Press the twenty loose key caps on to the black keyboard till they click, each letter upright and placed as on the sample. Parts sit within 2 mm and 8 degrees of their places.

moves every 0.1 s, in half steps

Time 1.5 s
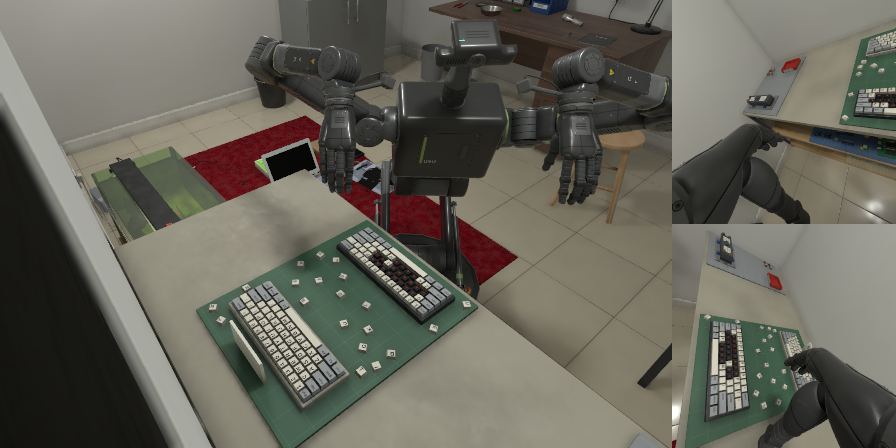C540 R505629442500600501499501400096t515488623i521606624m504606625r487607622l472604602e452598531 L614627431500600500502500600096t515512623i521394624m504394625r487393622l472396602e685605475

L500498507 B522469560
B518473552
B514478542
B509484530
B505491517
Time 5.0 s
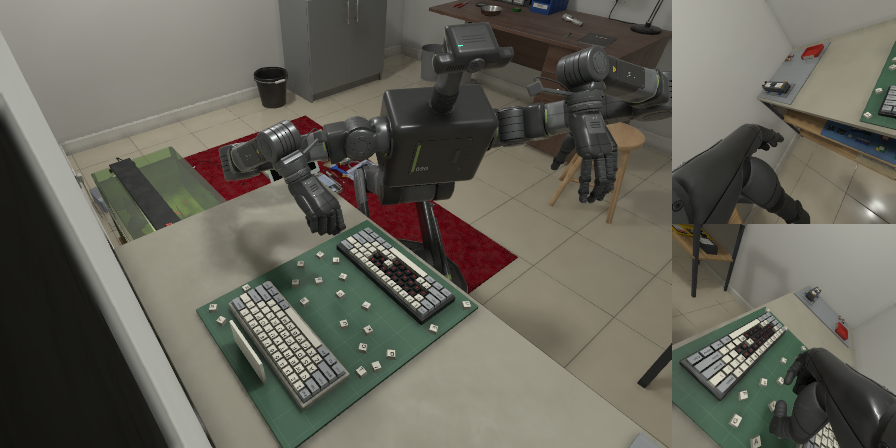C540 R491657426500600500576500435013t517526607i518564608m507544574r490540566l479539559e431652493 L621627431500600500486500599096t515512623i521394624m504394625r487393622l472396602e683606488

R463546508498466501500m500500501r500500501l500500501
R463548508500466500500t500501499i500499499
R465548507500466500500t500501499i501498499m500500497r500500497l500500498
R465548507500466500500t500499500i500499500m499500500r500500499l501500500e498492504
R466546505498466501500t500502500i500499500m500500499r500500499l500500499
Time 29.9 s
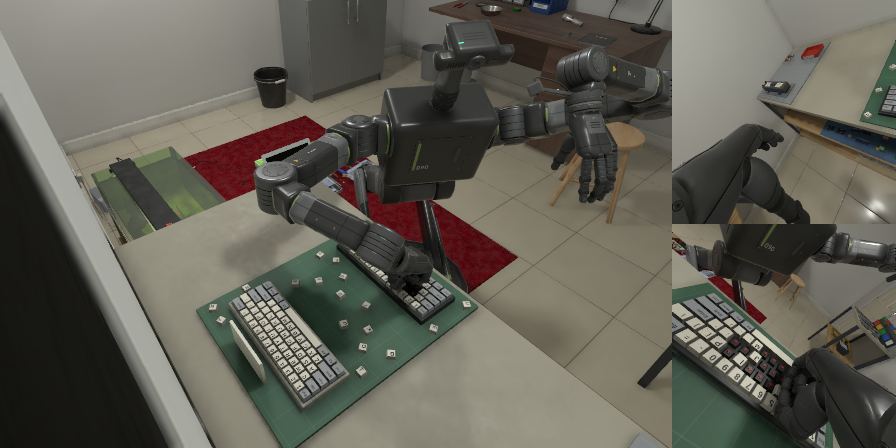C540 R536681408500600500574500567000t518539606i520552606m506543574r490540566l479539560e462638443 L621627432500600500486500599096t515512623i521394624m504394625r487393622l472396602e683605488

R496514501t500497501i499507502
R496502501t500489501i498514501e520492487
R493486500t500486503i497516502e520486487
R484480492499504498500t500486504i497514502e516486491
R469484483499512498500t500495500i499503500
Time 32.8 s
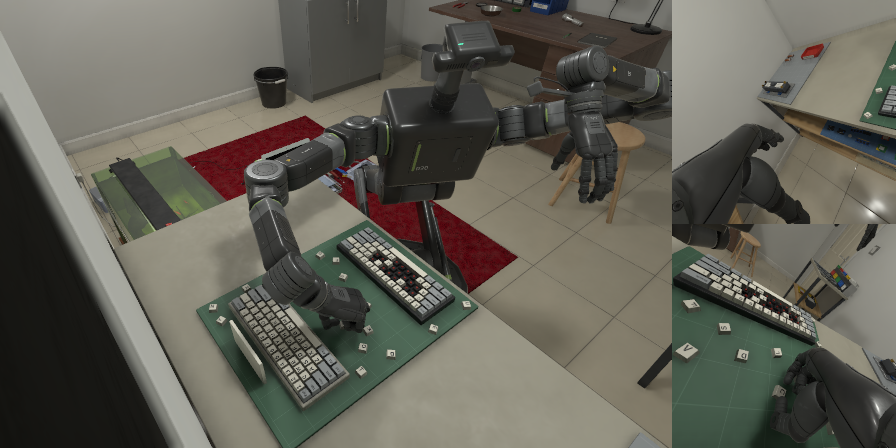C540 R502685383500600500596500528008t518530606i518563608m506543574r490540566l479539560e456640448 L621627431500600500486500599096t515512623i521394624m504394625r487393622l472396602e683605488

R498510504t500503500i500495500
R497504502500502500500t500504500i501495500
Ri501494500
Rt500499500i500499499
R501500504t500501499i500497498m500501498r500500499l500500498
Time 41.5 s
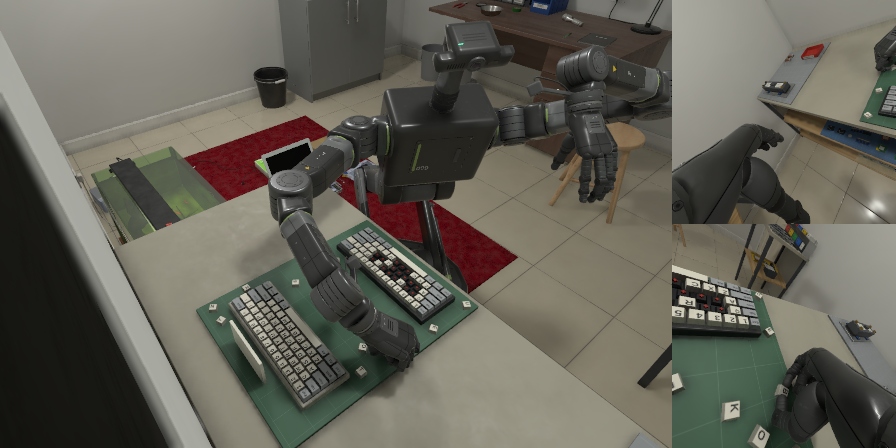C540 R526686365500600500599500490004t518532606i518560608m507543575r490540566l479539559e471640438 L621627432500600500486500599096t515512623i521394624m504394625r487393622l472396602e683605488

R498500507500502500500m500500497r500500497l500500497
R500482520500508500500t500502499i500498500m500500497r500500497
R503464538500516500500m500500497r500500497e482472513
R508458564500526500500m500500497r500501498l500501498
R514464588500536500500r500501498
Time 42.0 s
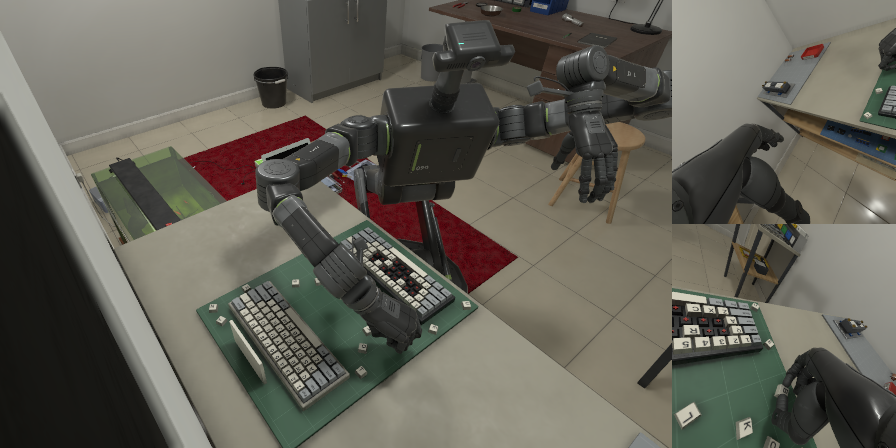C540 R527680373500600500597501478004t518533606i518560608m507543570r490541562l478540556e464635443 L621627432500600500486500599096t515512623i521394624m504394625r487393622l472396602e683605488

R518476609499544498500
R520484623499552498500e439466562
R525494635500556497500
R525498639502558499500
R526504636502556499500
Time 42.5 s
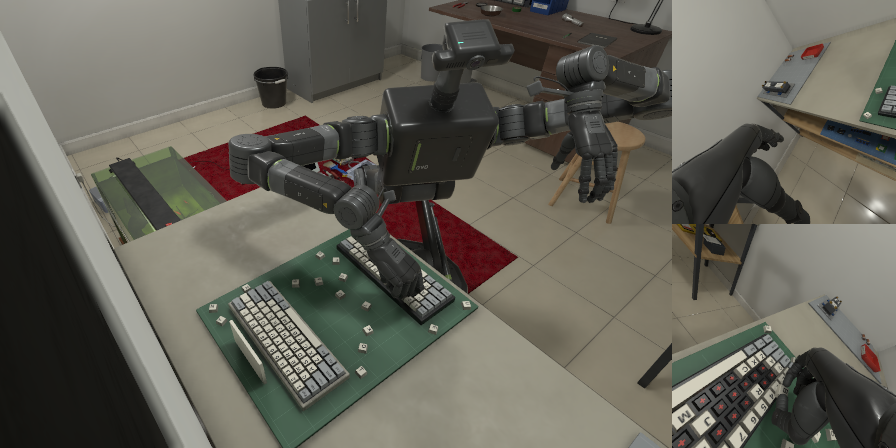C540 R533677403500600499579500438004t518533606i518560608m507543569r490541561l478540555e446629461 L621627432500600500486500599096t515512623i521394624m504394625r487393622l472396602e683605488

R522506624502552499500
R515508596502540499500
R510508566502528499500
R504506535502516499500
Re520482480
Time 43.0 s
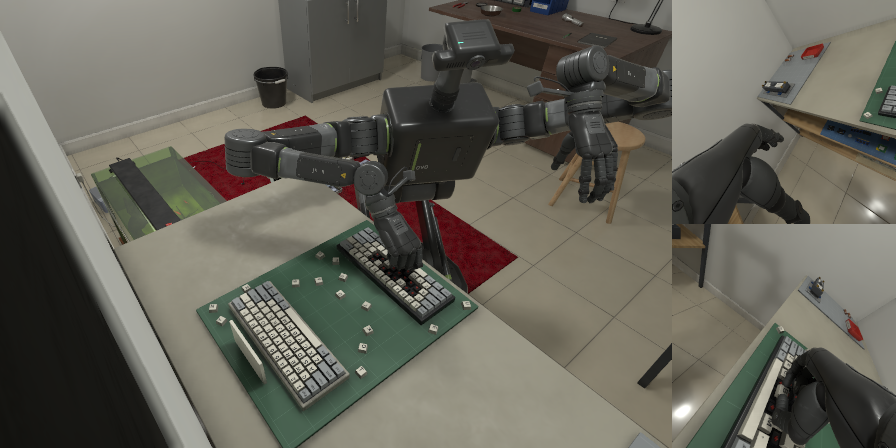C540 R536678420500600499560499420004t518533606i518560608m507543569r490541561l478540555e443628466 L621627431500600500486500599096t515512623i521394624m504394625r487393622l472396602e683605488

hold
Rt500501500i501497498m500501499l501500500
R497502502
hold
R497502502
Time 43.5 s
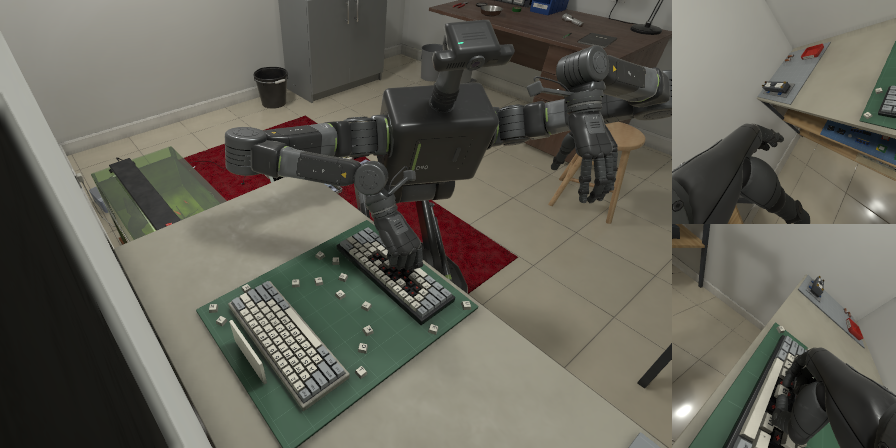C540 R536678420500600500560500420004t518532607i519559608m507544568r490541561l479540555e443627466 L621627431500600500486500599096t515512623i521394624m504394625r487393622l472396602e683605488

R497506502502502499500
R497512502502504496500
R497516502504504495500
R497512502
R497508502
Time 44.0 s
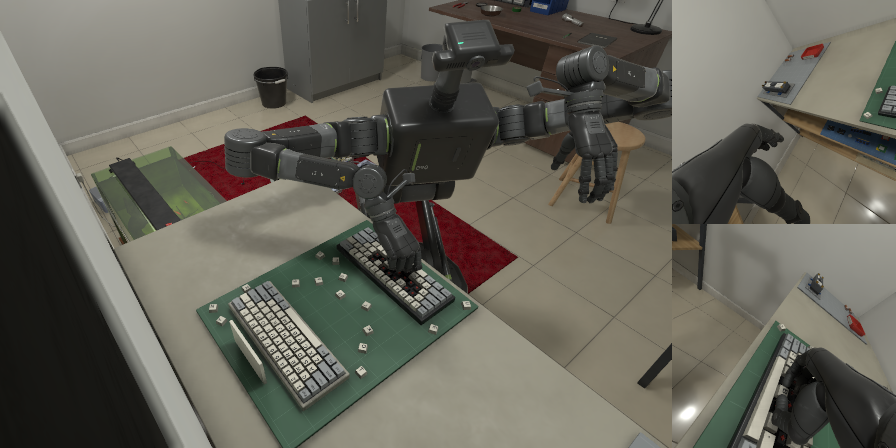C540 R537680421503600502558500419004t518532607i519559608m507544568r490541561l479540555e443628466 L621627431500600500486500599096t515512623i521394624m504394625r487393622l472396602e683605488

hold
Ri500499499
Rt501500500i500499500
R496498501t500499500i500501500
R496494501498500501500t500498500i500502500
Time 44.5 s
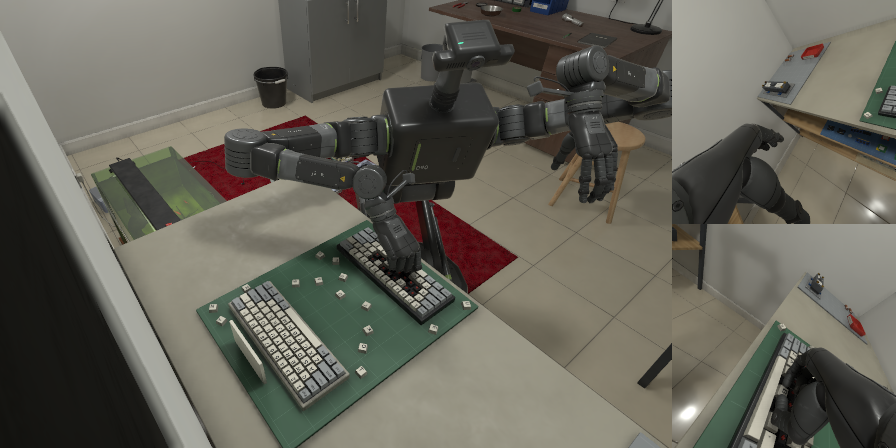C540 R536680421503600502559500419005t518532607i519560608m507544568r490541561l479540555e443629466 L621627431500600500486500599096t515512623i521394624m504394625r487393622l472396602e683605488

R496492501497500502500
R496494501498500504500t499500500m500500503r500500502l500500502
R496498501498500504500t500505500i500496501m499499506r500499505l500499505
R496502501l500499504
R496506501t500505500i500495500
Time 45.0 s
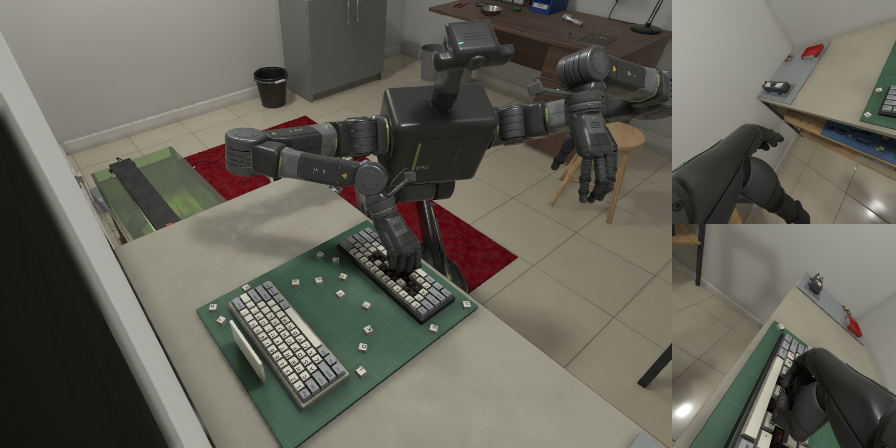C540 R536679420500600500559500419001t518535607i519558609m506543574r490540565l479539559e443628465 L621627431500600500486500599096t515512623i521394624m504394625r487393622l472396602e683605488

R496508501i501494500
R497514502i501494499
R497522502t500501499
R497524502t500502499
Rt500502501
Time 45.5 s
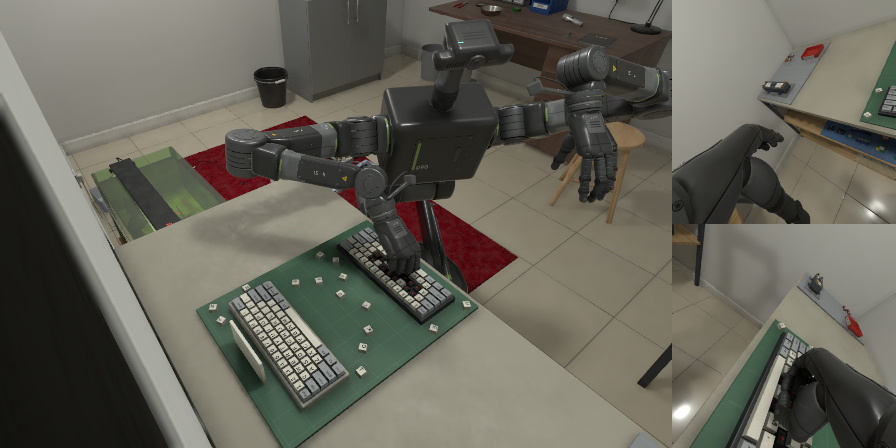C540 R536681420500600499558499419000t517538605i520552606m506543574r490540566l479539559e443629465 L621627432500600500486500599096t515512623i521394624m504394625r487393622l472396602e683605488

R495518504t500503501
hold
Rt500503501
R495516504t500497501i498507502
R495502504t500490503i497514502
R494488502t500487503i497516502
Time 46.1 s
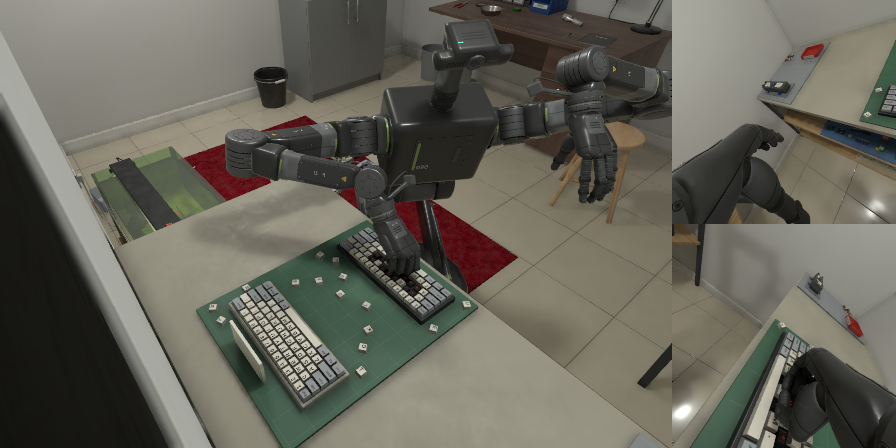C540 R536681420500600500558500419000t517537605i519556606m506543574r490540566l479539559e443629465 L621627431500600500486500599096t515512623i521394624m504394625r487393622l472396602e683605488

R483482501500496500500t501487504i498515502
R467484500500488500500t500495500i499504500
R438490497500476500500t500502499i500497500
R412496494500464500500t500504498i501495500
R392500490500456500500
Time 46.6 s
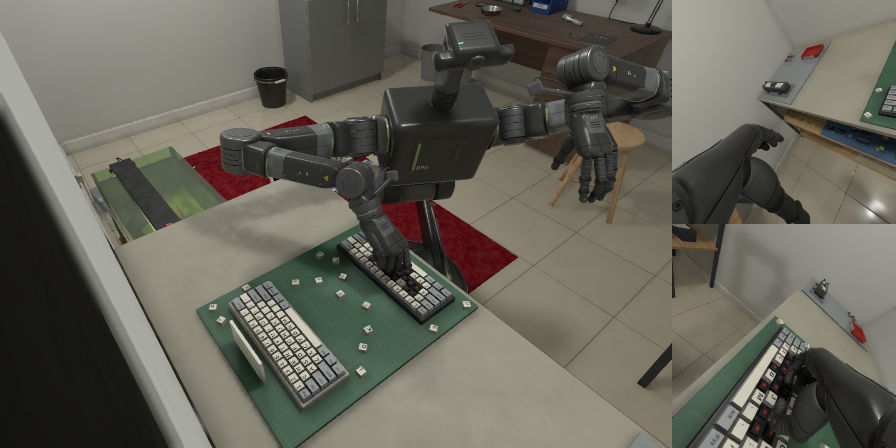C540 R526678420500600500569500428011t517528607i517566608m506543574r490540566l479539559e437633475 L621627432500600500486500599096t515512623i521394624m504394625r487393622l472396602e683605488

R389504489500454500500
R396506489500456500500
R411510492500462500500
R435510497500472500500
R458508497498482501500
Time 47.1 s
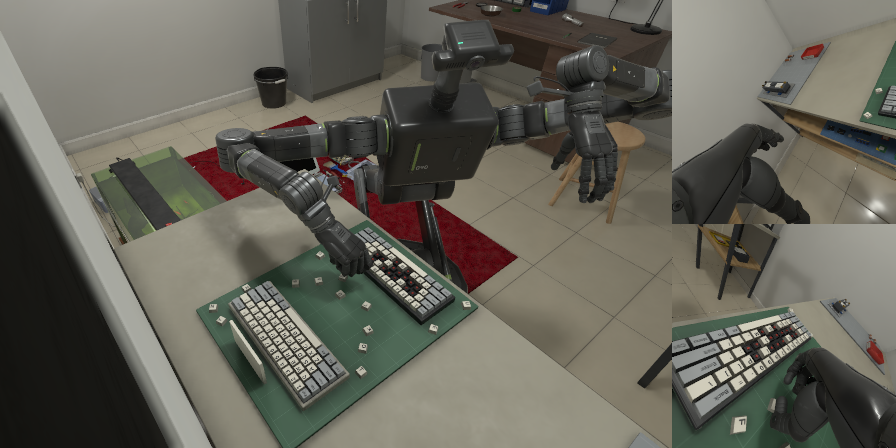C540 R504679417500600500588500453009t518530606i518564608m506543574r490540566l479539559e431640489 L621627431500600500486500599096t515512623i521394624m504394625r487393622l472396602e683605488

R480506500498490501500
hold
R497504502
hold
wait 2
R497516500
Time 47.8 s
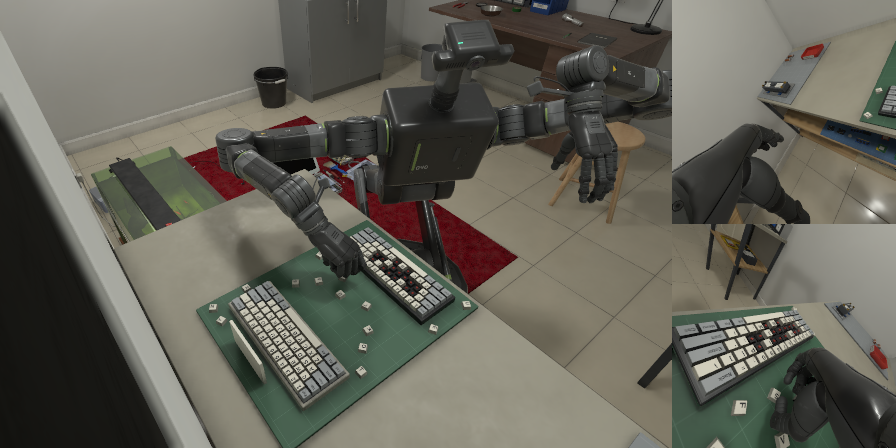C540 R502679417500600500590500457009t518530606i518564608m506543574r490540566l479539559e431641489 L621627431500600500486500599096t515512623i521394624m504394625r487393622l472396602e683605488

R499532498500502500500
R499538498
R500528500i500497500
R498518501t500502500i500495500
Rt500503500i500495500
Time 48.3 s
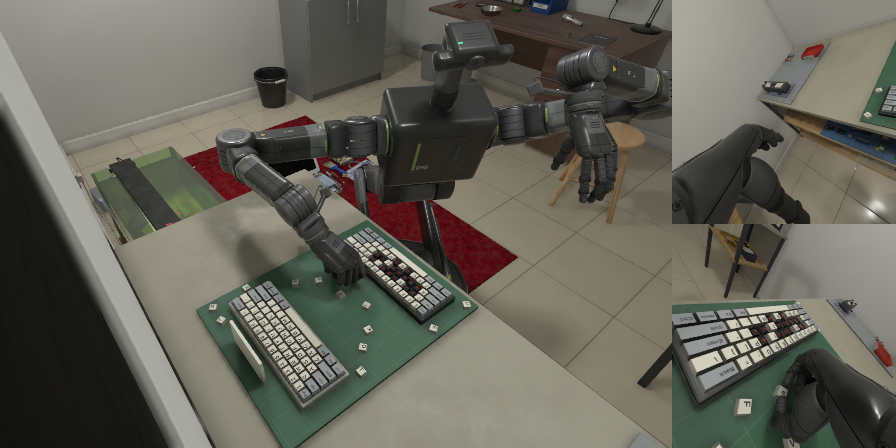C540 R502686416500600500590500456006t518531606i518561608m506543574r490540566l479539559e431641489 L621627431500600500486500599096t515512623i521394624m504394625r487393622l472396602e683605488

R497506502t500504500i501495500
Ri501495500
Rt500499500i500499499
R498500501500498500500t500501499i500497498m500500499r500500499l500500499
R513484498500488500500i500498498m501500497r500500497l500500497
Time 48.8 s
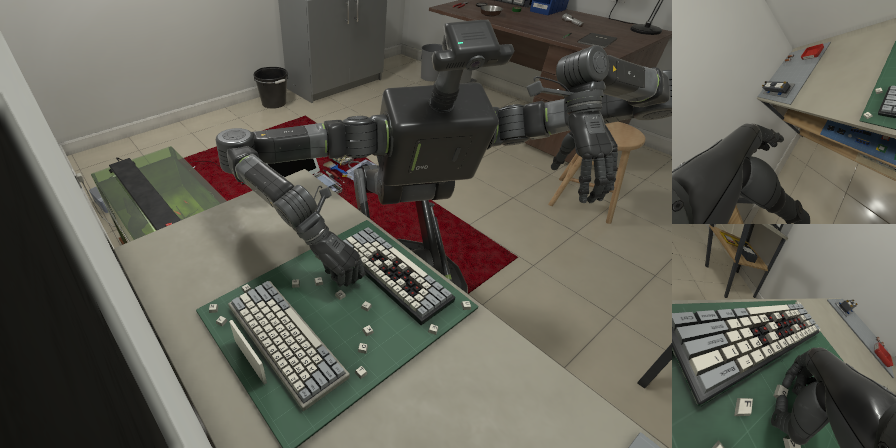C540 R502686417500600500590500457004t518532607i518559608m506543573r490540565l478539559e431641489 L621627431500600500486500599096t515512623i521394624m504394625r487393622l472396602e683605488

R534464492500474500500t500503499i500497499e522468430
R568456481499446498500m500500497r500500497e545448390
R598460473500422500500m500500497r500501498l501501498e576436352
R622474465500404500500e604442330
R627488466500402500500e632460327
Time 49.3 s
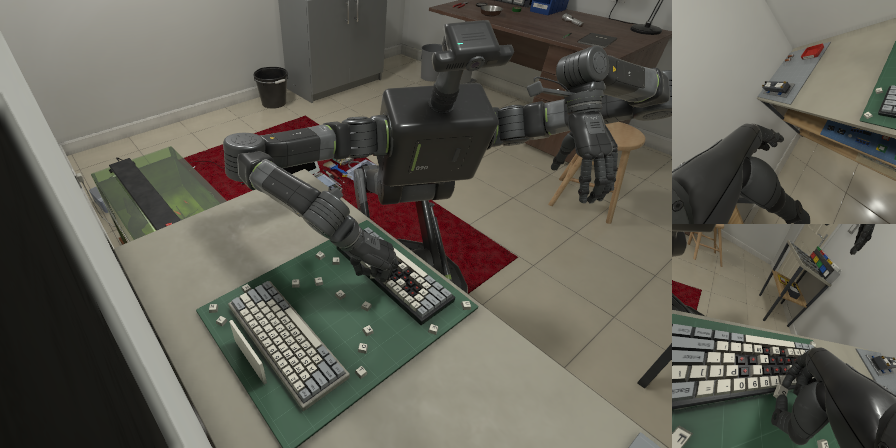C540 R523677410499600500599501511004t518532607i518559608m507543569r490541561l479540555e442632466 L621627431500600500486500599096t515512623i521394624m504394625r487393622l472396602e683605488

R620502469500408497500e642478347
R606506474500418497500e645492370
R577508482499440498500e620498406
R547508489499462498500e588504438
R518504497e551498468
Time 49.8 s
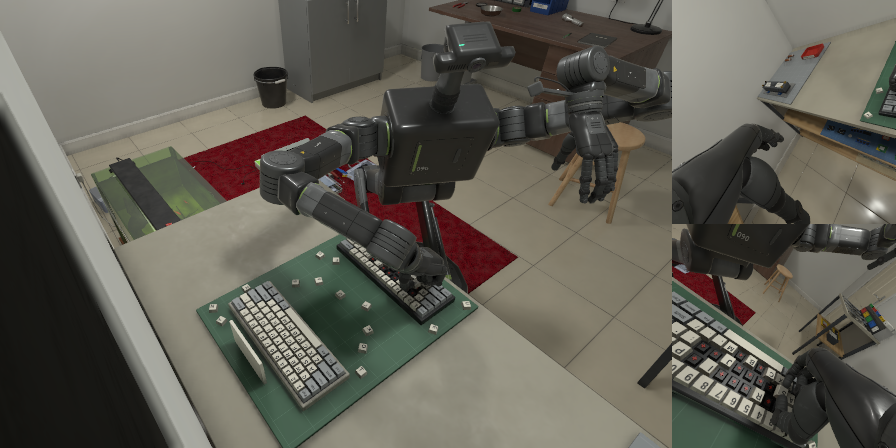C540 R543678405500600500580500560004t518532607i518559608m507543568r490541561l479540555e466629442 L621627431500600500486500599096t515512623i521394624m504394625r487393622l472396602e683605488

R503502500500494500500e536502478
Re526500485
R497504502
hold
R500504503
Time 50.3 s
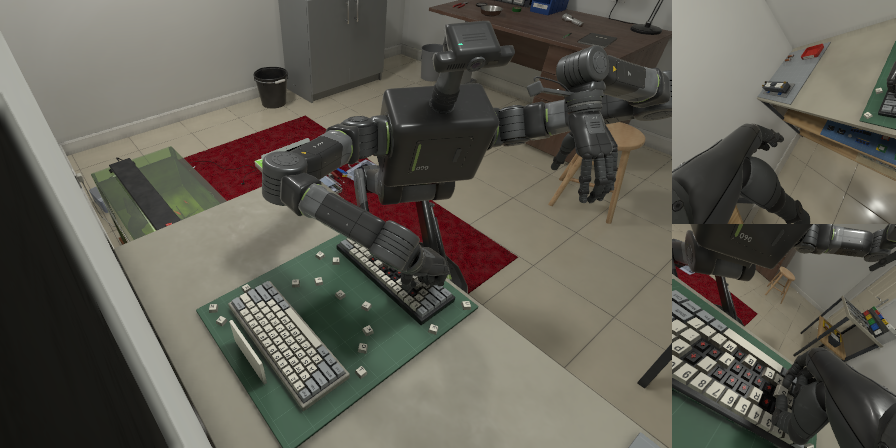C540 R543678405500600500580500561004t518532607i518559608m507543568r490541561l479540555e468629441 L621627431500600500486500599096t515512623i521394624m504394625r487393622l472396602e683605488

R501504502500500503500
R501508502500498503500
R501512502
R497514502
R497510502
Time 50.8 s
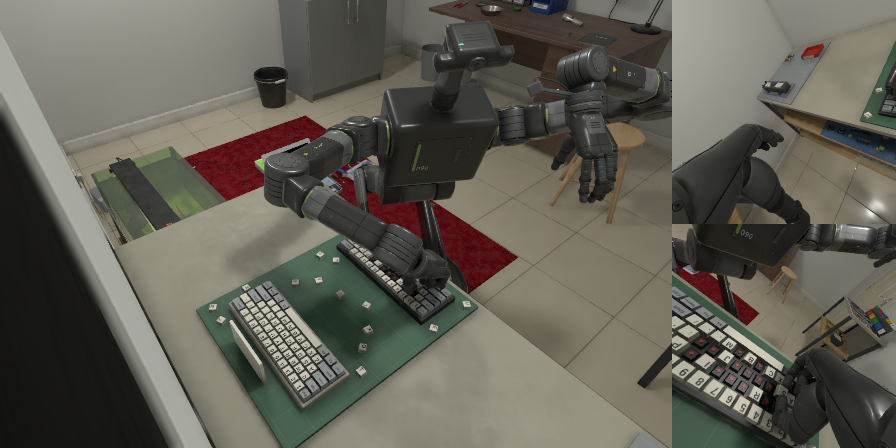C540 R544680404499600500579501561004t518532607i518559608m507543568r490541561l479540555e469630440 L621627431500600500486500599096t515512623i521394624m504394625r487393622l472396602e683605488

R497506502
hold
Rt500501499i500499499
Rt500500499i500500501
Rt500499500i500501500
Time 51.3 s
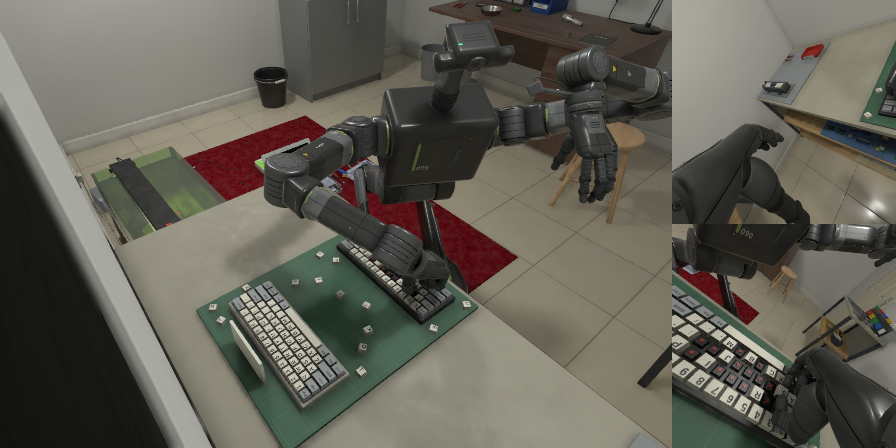C540 R544680404499600500579501561004t518532607i518559609m507543568r490541561l479540555e469630440 L621627431500600500486500599096t515512623i521394624m504394625r487393622l472396602e683605488

Rt500498500i500502500
hold
Rt500500501
R497500502t500501500i499502500
R497496502
R497494500499500498500
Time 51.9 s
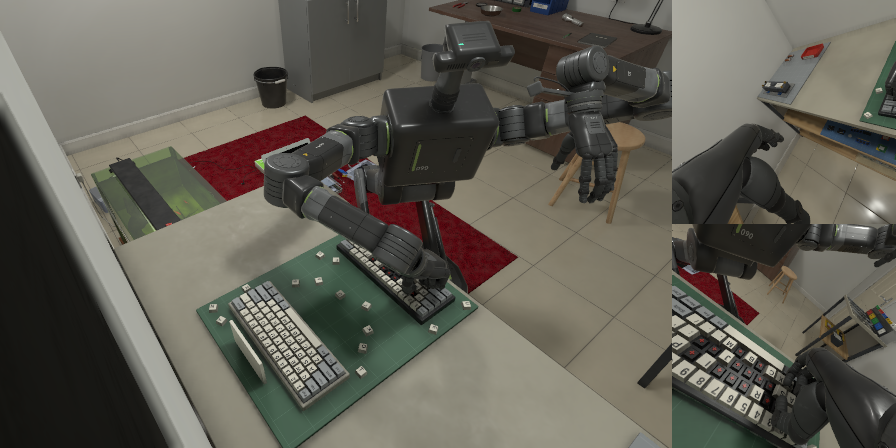C540 R544680404499600500579501561006t518531607i518562608m507543568r490541561l479540555e469630440 L621627431500600500486500599096t515512623i521394624m504394625r487393622l472396602e683605488

R497494500i500501500m500500502r500500502l500500502
R497498500500500497500t500506500i501495500m500500506r500499505l500499504
Rl500499504
R497504502i501494500
R498506504t500501499i500494499
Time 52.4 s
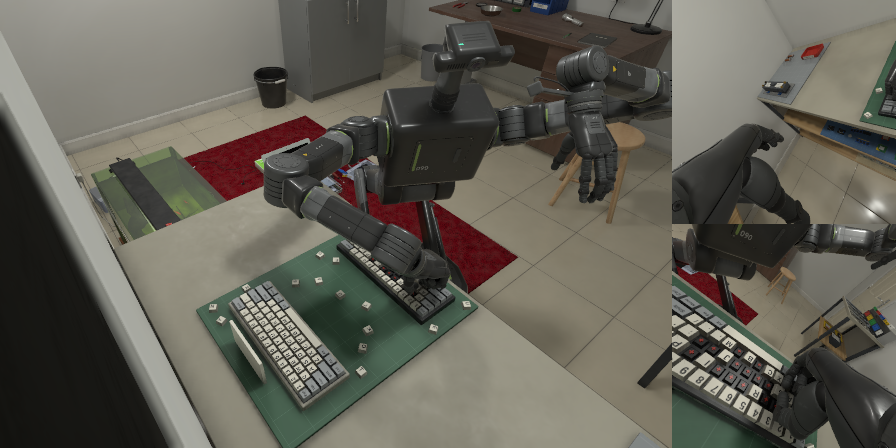C540 R544679404500600500579500561000t518537607i519556608m507543574r490540566l479539559e468630440 L621627431500600500486500599096t515512623i521394624m504394625r487393622l472396602e683605488

R498514504t500500499i500495499
R497522502t500501500i501495500
R497524502t500502500
Rt500503501i500499501
Rt500504501
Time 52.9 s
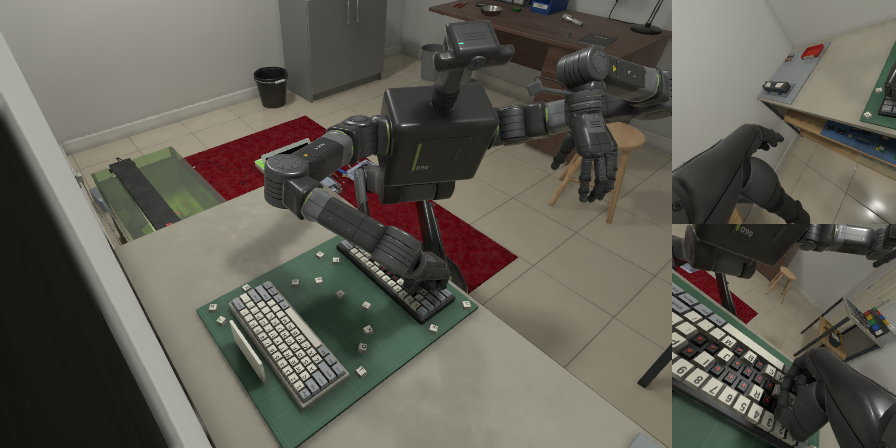C540 R544681404500600500579500561000t517538606i520551607m507543574r490540566l479539560e468631440 L621627432500600500486500599096t515512623i521394624m504394625r487393622l472396602e683605488

R494520502
Rt500504500
R496518501t500497500i499506501
R496504501t500490501i498513501
R498488501t500484503i497519501e524488489
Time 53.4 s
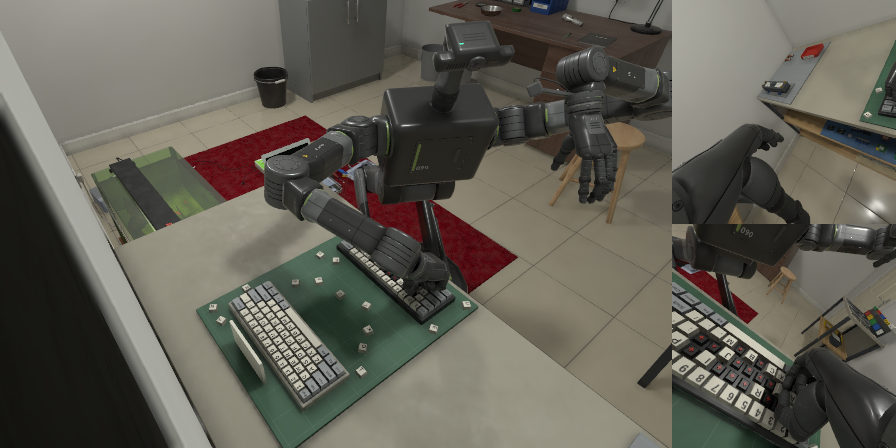C540 R544681404500600500579500561001t517535605i519558606m507543574r490540566l479539560e469632440 L621628431500600500486500599096t515512623i521394624m504394625r487393622l472396602e683605488

R512482499500504500500t500483504i497518502e533484485
R531482494501510502500t501492500i499508500
R561492484502518503500t500501498i500498500
R588498473505524504500t500504498i501495500
R597506469505526504500t500504499e607498456
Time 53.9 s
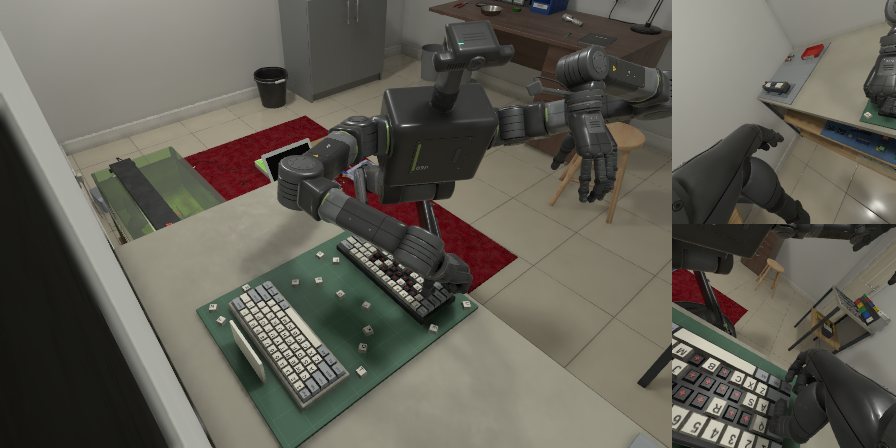C540 R557678400498600503586500551014t517526606i517567607m507543574r490540566l479539560e477629436 L621627432500600500486500599096t515512623i521394624m504394625r487393622l472396602e683605488

R591508471507526502500t500502500i500498500e605500463
R565508480504520502500e583502474
R540508490503512500500e564508482
R515506496500506500500e544504489
Re534504492
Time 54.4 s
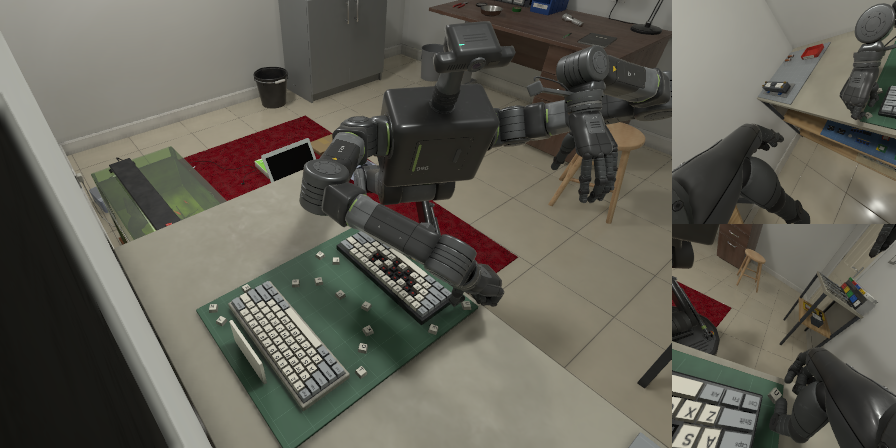C540 R569679395497600507592500540012t517528606i517566607m507543574r490540566l479539560e489628432 L621627431500600500486500599096t515512623i521394624m504394625r487393622l472396602e683605488

hold
hold
hold
R498518504
R499532506
R499538506
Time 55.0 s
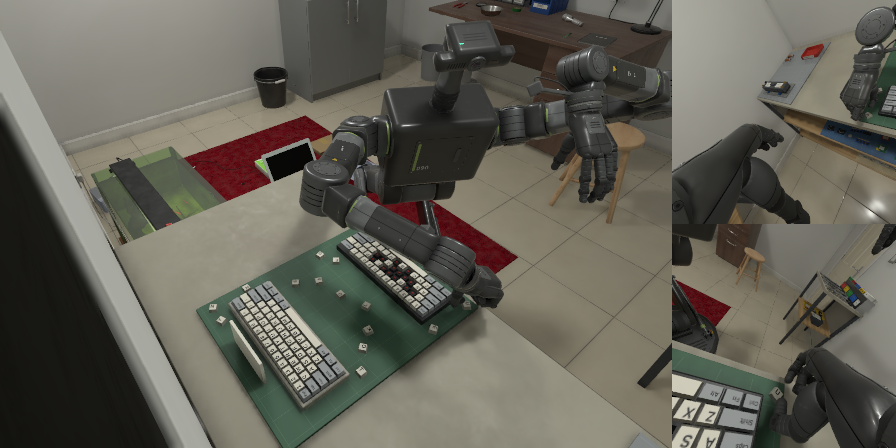C540 R570682396497600507592500540012t517528606i517566607m507543574r490540566l479539560e489630432 L621627432500600500486500599096t515512623i521394624m504394625r487393622l472396602e683605488

R498530504t500501500i500498500
R498518504t500503500i500495500
Rt500503500
R498504504t500503500i500495500
Rt500503500i501495500
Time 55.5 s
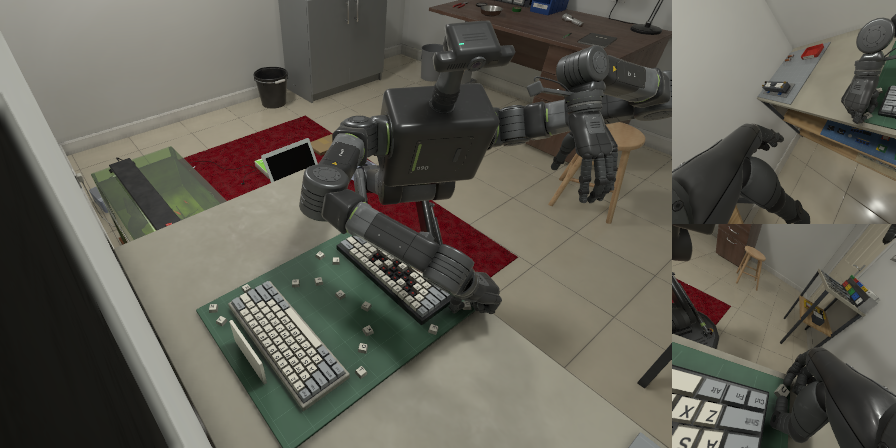C540 R570686396497600507592500540006t517531606i518561608m507543574r490540566l479539560e489632431 L621627431500600500486500599096t515512623i521394624m504394625r487393622l472396602e683605488

Ri501495500
R495498504t500503500i501495500
R489482506500510500500t500500499i500498499m500500499r500500499l500500499
R483464511500524500500t500501498m500500497r500500498l500500498
R469456516499550498500t500503498i500497498r500500497l500500497e456460521
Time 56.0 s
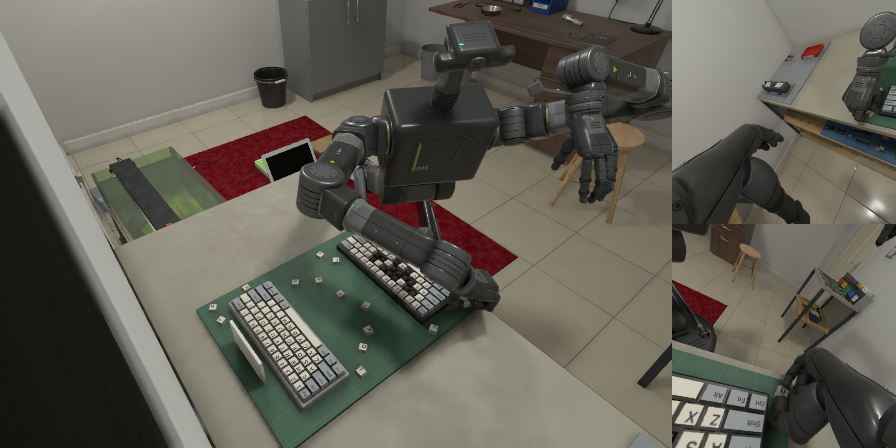C540 R569683396498600507594500534005t517531607i518558608m507543573r491540565l479539559e486630433 L621627431500600500486500599096t515512623i521394624m504394625r487393622l472396602e683605488

R457460523499572498500t501504499m500500497r500500497e435444537
R448474527500588500500m500500497l500501498
R447484530500594500500r499501498
R449498529500592500500e458428554
R452500526500588500500e482418552
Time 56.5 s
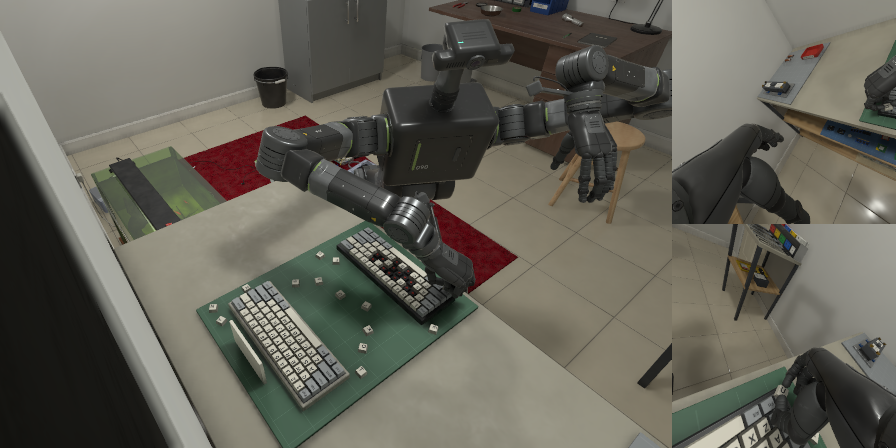C540 R558677402502600506594500467004t518532607i518559608m507543569r490541561l478540556e466615447 L621627432500600500486500599096t515512623i521394624m504394625r487393622l472396602e683605488

R455500524502582499500e506408548
R458500524502574499500e524410542
R460502523500570500500e525434529
R457502523500572500500e511476512
R456502521500578500500e494512495
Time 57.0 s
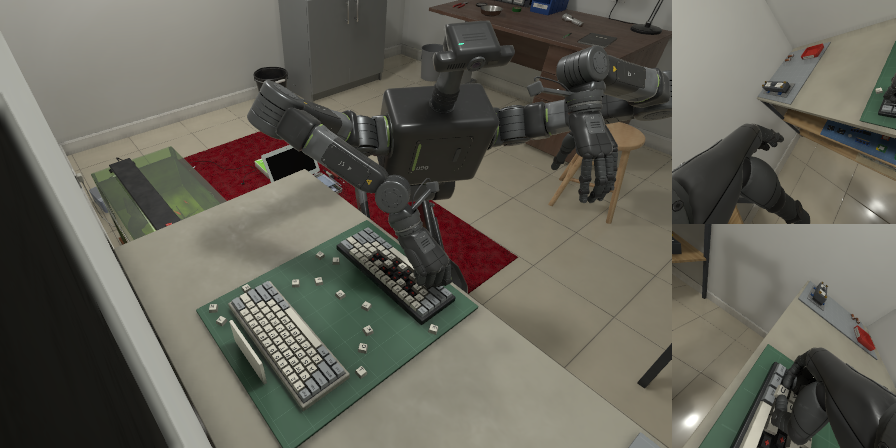C540 R549677408506600504558500418004t518532607i518559608m507543569r490541561l478540556e463599460 L621627432500600500486500599096t515512623i521394624m504394625r487393622l472396602e683605488

R453502524500584500500e491534479
R451504528500590500500e503544465
R449502529500594500500e515542456
R449502529500596500500e533520455
R447502530501598502500e551490458
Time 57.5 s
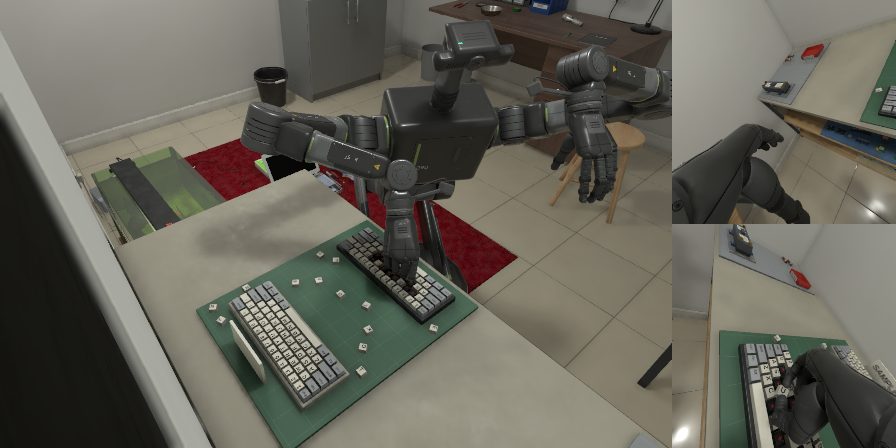C540 R538677413508600499488499401004t518532607i518559608m507543569r490541561l478540556e459608456 L621627431500600500486500599096t515512623i521394624m504394625r487393622l472396602e683605488

R447504530501596502500e565474463
R451504528501592502500e565472466
R455508527503582500500e560480470
R463510521503566500500
R474510515501544502500
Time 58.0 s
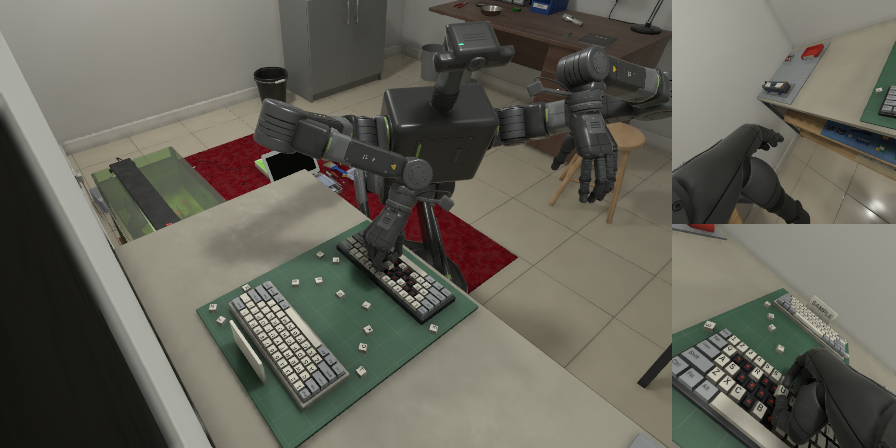C540 R527677419506600494427500432004t518532607i518559608m507543569r490541561l478540556e467604452 L621627431500600500486500599096t515512623i521394624m504394625r487393622l472396602e683605488

R486508508501524502500
hold
hold
hold
R494502502500488497500
